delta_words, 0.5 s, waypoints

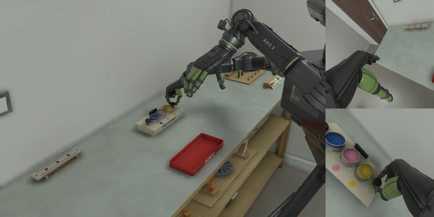R 58 812 1639, 1 100 2, -93 0 36, 10, tips 15 30 123, 15 66 125, 7 44 69, -10 40 61, -21 39 55. L 132 434 976, 0 100 0, 95 0 31, 96, tips 15 12 123, 21 -106 124, 4 -106 125, -13 -107 122, -28 -104 102. Base. Camera 885, 0 46 89, 100 0 0

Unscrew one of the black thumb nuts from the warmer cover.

R right 1 up 1 near 1 tipnear 1 ccw 39 open 2t500499500i500501500m500500500r500500499l500500499 L near 2 B500500500
